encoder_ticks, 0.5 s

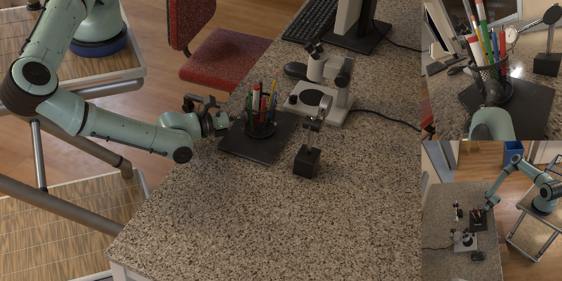R joints 121 93 55 110 65 32 7, 579 -430 73, 100 -1 0, -1 -100 0, 40. Camera 178 -1421 954, 22 71 -67, 95 -30 -1
3421,3109,2670,3298,2790,2411,2124,40

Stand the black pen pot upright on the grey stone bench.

3421,3110,2670,3299,2791,2410,2123,0
